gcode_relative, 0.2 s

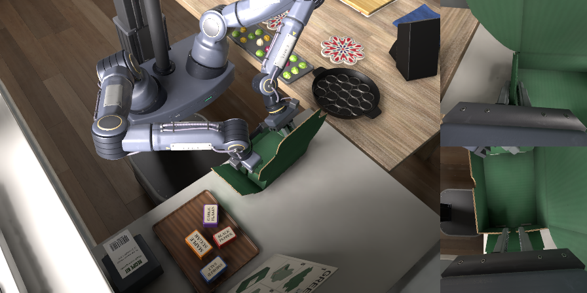R 526 -39 69, -2 27 -96, 99 12 1, 22. L 518 178 25, 62 14 -77, 12 -99 -9, 15. Base. Camera 957 -466 1034, -46 34 -82, 61 79 -1

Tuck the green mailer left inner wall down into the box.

T1 G91 G1 X0.0 Y0.0 Z0.0 A0.0 B0.0 C0.0 S22.2
T2 G91 G1 X-0.1 Y0.2 Z1.1 A-0.4 B0.0 C0.4 S5.1
